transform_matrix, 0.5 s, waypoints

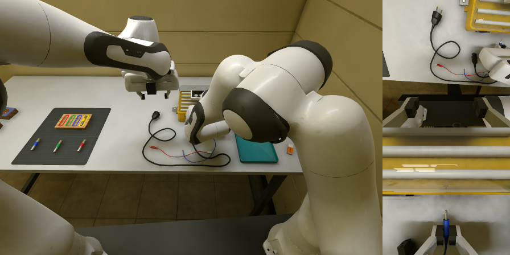R 592 -121 59, 43 -3 -90, -7 -100 0, 7. L 542 102 269, 0 0 -100, 0 -100 0, 80. Camera -84 -5 735, 69 -4 -72, -6 -100 0
right matrix: 0.899 -0.068 0.432 0.592 -0.062 -0.998 -0.027 -0.121 0.433 -0.003 -0.901 0.059; gripper: 0.007
left matrix: 1.000 0.000 0.000 0.542 0.000 -1.000 0.000 0.102 0.000 0.000 -1.000 0.269; gripper: 0.080

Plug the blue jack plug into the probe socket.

right matrix: 0.899 -0.064 0.433 0.597 -0.059 -0.998 -0.024 -0.121 0.434 -0.004 -0.901 0.055; gripper: 0.000
